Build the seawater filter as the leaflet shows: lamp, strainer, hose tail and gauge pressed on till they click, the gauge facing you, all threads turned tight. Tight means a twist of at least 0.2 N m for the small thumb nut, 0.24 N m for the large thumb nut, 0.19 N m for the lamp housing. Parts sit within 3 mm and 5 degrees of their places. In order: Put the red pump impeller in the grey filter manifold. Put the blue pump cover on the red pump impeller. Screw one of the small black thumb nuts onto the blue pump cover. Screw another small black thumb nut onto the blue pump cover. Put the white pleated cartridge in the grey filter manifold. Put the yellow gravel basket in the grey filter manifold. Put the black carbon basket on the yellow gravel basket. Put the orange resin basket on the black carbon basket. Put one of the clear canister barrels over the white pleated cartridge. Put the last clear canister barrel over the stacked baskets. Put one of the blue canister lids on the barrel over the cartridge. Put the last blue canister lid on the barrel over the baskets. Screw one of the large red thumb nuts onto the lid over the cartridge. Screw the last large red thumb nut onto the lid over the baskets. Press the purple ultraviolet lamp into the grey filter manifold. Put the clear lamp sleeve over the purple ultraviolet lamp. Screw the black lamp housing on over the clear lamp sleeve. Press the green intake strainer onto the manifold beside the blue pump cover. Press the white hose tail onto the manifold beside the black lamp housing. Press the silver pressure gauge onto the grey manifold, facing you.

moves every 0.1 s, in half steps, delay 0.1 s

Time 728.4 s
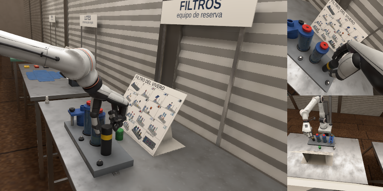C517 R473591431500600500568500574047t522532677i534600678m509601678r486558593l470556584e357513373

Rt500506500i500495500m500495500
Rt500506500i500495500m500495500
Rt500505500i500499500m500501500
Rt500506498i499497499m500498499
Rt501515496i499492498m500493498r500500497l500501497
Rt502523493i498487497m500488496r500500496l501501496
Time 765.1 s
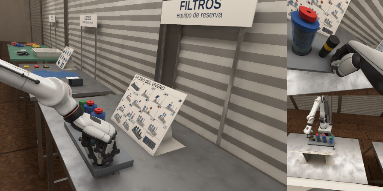C517 R471614414503600501598497522011t521549676i534580677m509583676r485561580l469560572e347514369

hold
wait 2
R498514499
R498508499
R498504499
R498498499
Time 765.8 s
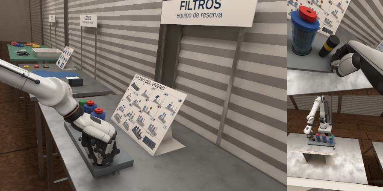C517 R470614413502600501598498522011t521550676i534581677m509583676r485561580l469560572e347514369

R498494499
R498492499t503525491m499488495
R500492500t503522492i497489496m499489495
Rt503524491i497487495m500488495
Rt502518494i498490497m500491497l500500499
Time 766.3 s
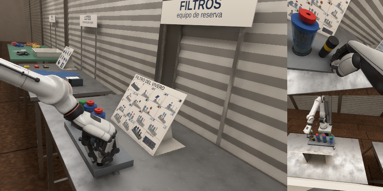C517 R470612413502600501598498522011t521550676i534582678m508583677r485561580l469560572e346514369

Rt502517495i498491497m500492497
hold
Rl501500500
hold
R498498499
hold
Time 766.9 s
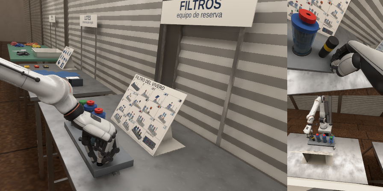C517 R470612413502600501598498522012t521550676i534582678m508583677r485561579l468560572e346514369

R500498500
hold
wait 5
R501498498
hold
R498498499
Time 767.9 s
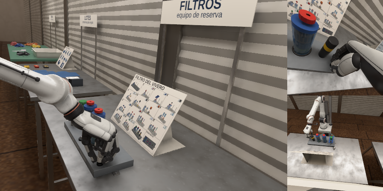C517 R470612413502600501598498522011t521550676i534582678m508583677r485561579l468560572e346514369

hold
hold
hold
hold
hold
R500498500
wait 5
Rt501508497i499495498m500495498
Rt500499500i500499500m500499500
Ri500501500m500501500
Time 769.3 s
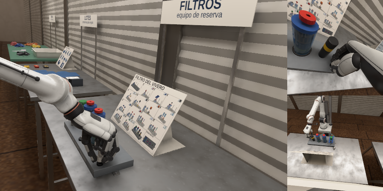C517 R470612414502600501598498522012t521549676i534582678m508583677r485561579l468560572e346514369

Rt500499500i500502500m500502500
Rt500499500i500503500m500503500
Rt500498500i500503500m500503500
Rt500493500i500510500m500509500r500497504l501498505
Rt501493500i499508500r500498504l500498504
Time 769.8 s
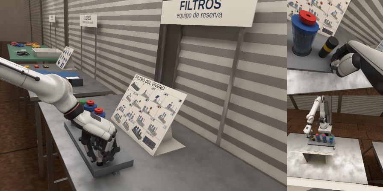C517 R470612414502600501598498522018t521547677i535585678m508587677r485561579l468560572e346514369

R501498498m500504500r500497509l501497508
Rr500499506l501499504
R501494498m501499500
R499488498r500500503l501500502
R499482498r500500503
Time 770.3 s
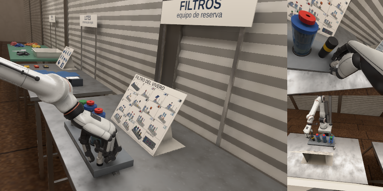C517 R470611413502600501598498522032t521540676i534593678m509593677r485558588l469556579e346514369

R501482496r500500503l500500502
R503488497r500500503l500500502
R501494498l500500502
Rr500499502l501500502
hold
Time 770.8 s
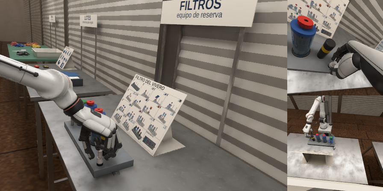C517 R470608413501600501598498522032t521540676i534593678m509593677r486558593l469556583e345514369

R500500500t500505500i500495500m500496500l501499501
hold
Ri500495500m500496500
Rt500504500i500494500m500496500
Rt500504500i500495500m500496500
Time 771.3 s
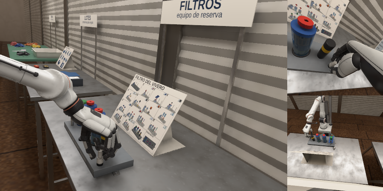C517 R470608413502600501598498522022t522545676i534588678m509589677r486557594l470555584e345514369

Rt500504500i500494500m500496500
Rt500504500i500494500m500496500
Rt500504500i500494500m500496500
Rt500504500i500499499m500496500
Rt500499500m500496500
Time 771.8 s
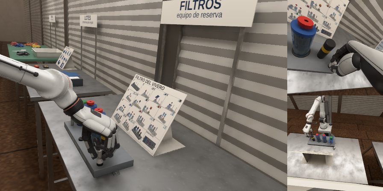C517 R470608413502600501598498522010t521550677i534580679m509582678r486557594l470555584e345514369

Rt500501499i499497499m499500500
Rt500507498i499493499m499498499r500500498l500500499
Rt501513496i499491498m499496497r500500496l501500496
Rt501510497i499493498m500497498r500500496l501501496
Rt502511497i498492497m500496498r500500496l501501496
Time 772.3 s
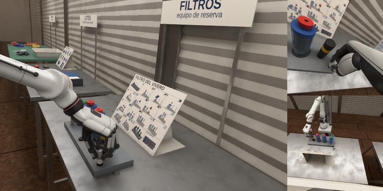C517 R470608413502600501598498522007t521552676i535579679m508581677r486557591l470555582e345514369

Rm500495498r500500496l501501496
Rr500501496
Rr500501496l500501497
Rr500501496l500501497
R500502500t503517495i497489496m500493497r500501496l500501497
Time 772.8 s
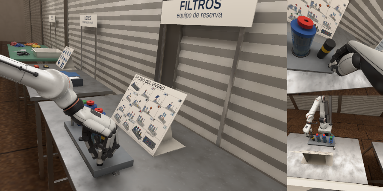C517 R470608413502600501598498522007t521552676i534579678m508581677r486557585l470557576e345514369

R500508500t503519494i497488496m500492496r500501496l500501497
R498514499t503520493i497487495m500491496r500501497l500501498
R498518499t504523492i497485495m500490495r499502498l500501498
R498524499t504525491i496484494m499489495l500501499
R496526499r499502499
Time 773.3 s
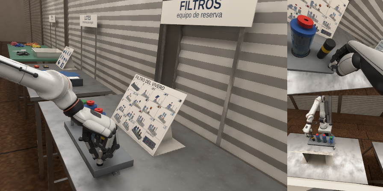C517 R471608413503600501598497522006t521553676i535579678m509581677r486559580l469559572e345514369

R496528499t504525490i496486494r500502499
R498528499m500489495
R498530499
hold
R496530499
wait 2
R496526499
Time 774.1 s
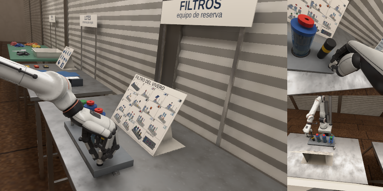C517 R471609413504600501598496522006t520552675i534578678m508580677r486561579l469559572e345514369

R496520499
R498516499
R498510499
R498504499
R498498499
R498496499
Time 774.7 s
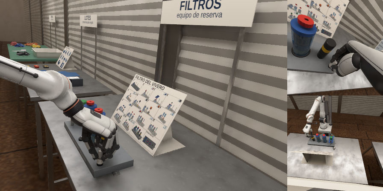C517 R471609413502600501598498522006t520553675i534579678m508581677r486561579l469559572e345514369

hold
hold
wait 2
R498496499
hold
hold
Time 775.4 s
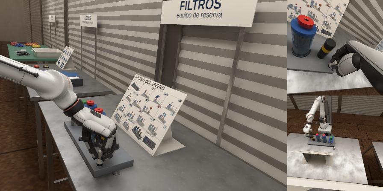C517 R470608413502600501598498522006t520553675i534579678m508581678r486561579l469559572e345514369

hold
R500494500
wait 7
Rt503524492m500487494
hold
hold
R498496499
hold
hold
hold
hold
R498494499
hold
hold
hold
hold
hold
Rt502512496i498492497m500493496
Rt500499500i500499500m500499500
Ri500501500m500501500
Rt500499500i500501500m500502500
Rt500499500i500502500m500503500
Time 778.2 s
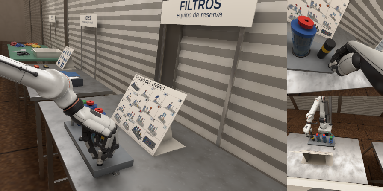C517 R470608413502600501598498522009t520551676i535581679m509581679r486561579l469559572e344514369

Rt500498500i500503500m500503500
Rt501491500i500510499m500508500r500497504l501498504
Rt501488500i499512499m500510499r500496505l500498504
Rt501491501r500497509l501497508
Rt500496500r500499506l500499505
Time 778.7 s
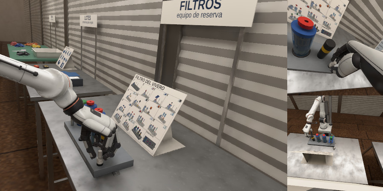C517 R470608413502600501598498522025t521543676i534590678m509590678r486558583l469558575e344514369

Rt500499500l501499503
Rr500500503l501500502
Rr500500503l501500502
Rr500500503l500500502
Rr500500503l500500503
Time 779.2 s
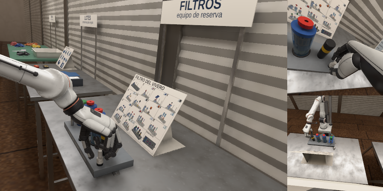C517 R470608413502600501598498522034t521539676i534595678m509594677r486557591l470556581e344514369

hold
hold
R500482500
R500464500
R500456500
R501460498
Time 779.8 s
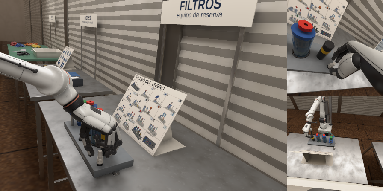C517 R470604413502600501598498522034t521539676i534595678m509594677r486557594l469556584e343515368

R501476498
R500490500
hold
R500500500
hold
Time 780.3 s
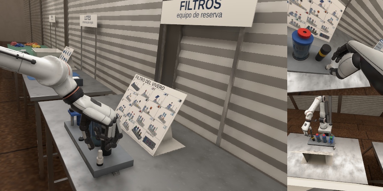C517 R470598413502600501598498522034t521539676i534595678m509594677r486557594l469556584e342515368

hold
Rt500498500i500502501m500499500
Rt500487503i499516504m499490494
Rt500468503i496532503m499474469
Rt500457500i491540499m500471446
Rt501461496i492535495m498480445
Rt500475495i493524495m500494463
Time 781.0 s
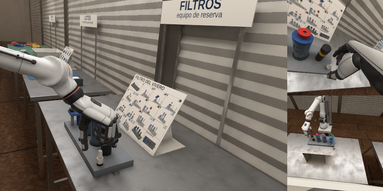C517 R470599413502600501598498522065t521509680i532624681m507568646r486557594l469556584e342515368

Rt500488497i495511497m502500483
Rm501500493
Rm501500496
hold
Rm500500499
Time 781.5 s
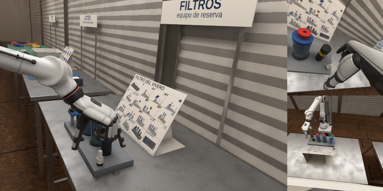C517 R470599413502600501598498522100t521484675i522648676m509562606r486557594l469556584e342515368

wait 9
R501474504500492500500t500507502i500492502
R502450513500484500500t500513502i500486502
R506434529500474500500t500517501i500483501
R510438546500468500500i500488500
R513448558502464501500t500510500i500489500
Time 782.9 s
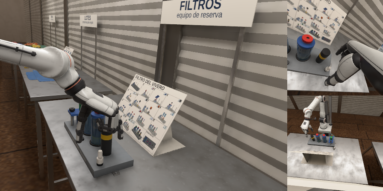C517 R471590416502600501595498532080t521497677i522634678m509562606r486557594l469556584e343515368

R513462564501462502500t500511500i500487500
R513476564501462502500t500514500i500488500
R513482564502462501500t500511500i500488500
R512488562502464501500t500510500i500488500
R512490560504464501500t500510500i500490500
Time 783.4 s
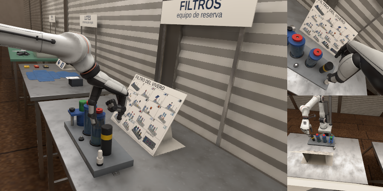C517 R474580433501600500578500563052t521515677i522615678m509562606r486557594l469556584e355513372

R512494560504462501500t500510500i500495500
R510496559502462501500t500501500i500496500
R511498557502464501500t501509499i501487498m500500497r500500497l501500498
R511498557502464501500t500502500i499499500m501500500r500500501l501499500
R511500557502464501500t500509499i500494499m500500499r500500499l501500499
